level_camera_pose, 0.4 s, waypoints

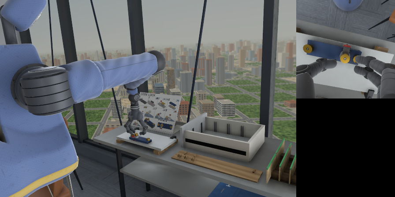R -123 610 1528, -1 100 -1, -87 -1 50, 45, tips 0 -34 158, 15 34 160, -15 34 160. Base. Camera 684, -2 23 97, 100 8 0
R469652632499600499413499550045t500500500i500500500m500500500 B500500500

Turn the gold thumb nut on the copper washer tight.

R469652633499600500413499550046t500499500
